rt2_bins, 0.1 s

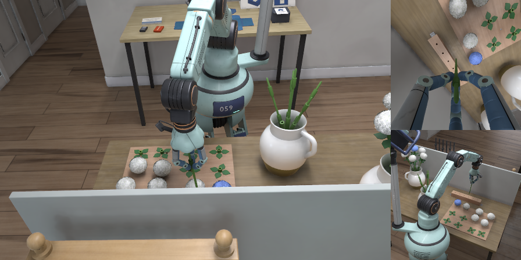R 516 -286 261, -4 6 -100, -22 97 7, 7, tips 0 -12 146, 11 7 146, -9 5 145. Base. Camera 1179 -424 930, -76 18 -63, 28 96 -6

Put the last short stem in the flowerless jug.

0 123 145 136 131 131 128 231 128 130 126 126 127 126 130 127 125 128 128 128
